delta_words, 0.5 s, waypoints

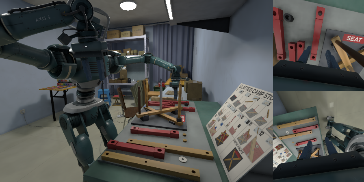R -152 39 483, 4 98 19, -96 -1 28, 43. L 300 250 1001, 3 100 -1, -37 0 -93, 50. Base. Camera 375, -1 19 98, 100 3 0

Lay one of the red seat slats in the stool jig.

R right 0 L right 3 down 99 away 14 tipaway 1 ccw 3 tipleft 2 B500500500
